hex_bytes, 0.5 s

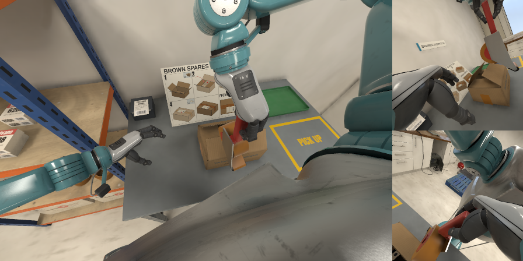R 110 262 203, 15 97 17, 34 11 -94, 16, tips 15 31 124, 20 61 124, 4 62 125. L -140 433 230, 54 82 22, -42 48 -77, 86, tips 15 4 124, 21 -97 125, 4 -97 125. Base. Head -29 55. Camera 646, 0 82 58, 100 0 0

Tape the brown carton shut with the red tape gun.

B9D7FA8C673D817C46FC380080080080080080080080080091C5F59D97B98C959F1B2800800800800800800800800800800800800800800
